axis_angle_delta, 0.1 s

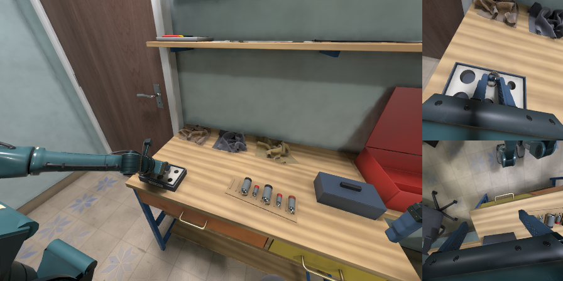R 362 -316 998, 0 0 -100, 0 100 0, 110. L 501 394 836, 71 1 -70, 1 -100 -1, 23. Base. Head 20 34. Camera 112 30 1312, 78 28 -56, 34 -94 0

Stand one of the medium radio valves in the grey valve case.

right position: 0.0 0.0 0.0
left position: 0.0 0.0 -0.2; gripper: 3.8
base: 0.0 0.0 0.0
